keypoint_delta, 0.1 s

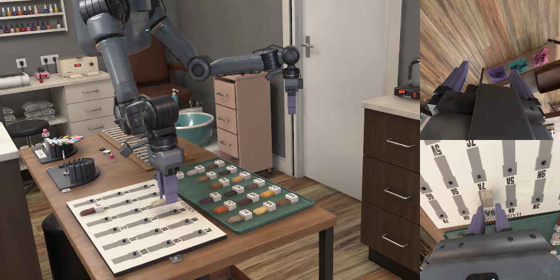R -131 457 1033, 0 100 0, -49 0 87, 25. L 294 456 1811, 0 100 0, -14 0 -99, 94. Base. Camera 511, -2 30 95, 100 7 0

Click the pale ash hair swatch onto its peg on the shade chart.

R490499456488500519512500477 L500500500 B500500500
